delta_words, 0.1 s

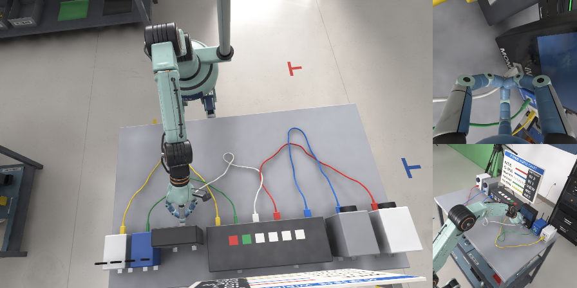R -175 906 115, -6 77 -63, -75 -45 -48, 1, tips 0 -9 133, 4 3 131, -9 6 134. Base. Camera 948, -6 92 39, 100 7 0

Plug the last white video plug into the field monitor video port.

R left 1 up 1 near 5 close 1t500508495i494496496m510494492 B500500500
